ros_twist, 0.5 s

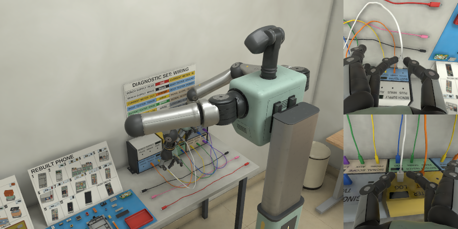R 585 55 144, 16 10 -98, -11 99 9, 22, tips 0 -21 145, 23 97 134, 0 19 146, -23 97 134. L 396 307 164, 18 0 -98, 0 100 0, 9, tips 0 14 144, 23 -78 145, 0 -12 147, -23 -78 145. Base. Camera -779 1056 1299, 72 -48 -50, -57 -82 -3

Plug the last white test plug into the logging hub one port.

right_twist: {linear: {x: -0.117, y: -0.015, z: 0.090}, angular: {x: -0.02, y: 0.00, z: -0.05}}
right_gripper: {position: 0.008}
right_thumb: {thumb_x: 0.000, thumb_y: 0.019, thumb_z: -0.006}
right_index: {index_x: 0.000, index_y: -0.001, index_z: 0.003}
right_middle: {middle_x: 0.000, middle_y: -0.026, middle_z: -0.010}
right_ring: {ring_x: 0.000, ring_y: -0.001, ring_z: 0.000}
left_twist: {linear: {x: 0.002, y: -0.004, z: 0.000}, angular: {x: 0.00, y: 0.00, z: 0.00}}
left_gripper: {position: 0.000}
left_thumb: {thumb_x: 0.000, thumb_y: 0.000, thumb_z: 0.000}
left_index: {index_x: 0.000, index_y: 0.000, index_z: 0.000}
left_middle: {middle_x: 0.000, middle_y: 0.000, middle_z: 0.000}
left_ring: {ring_x: 0.000, ring_y: 0.000, ring_z: 0.000}
cmd_vel: {linear: {x: 0.000, y: 0.000}, angular: {z: 0.000}}
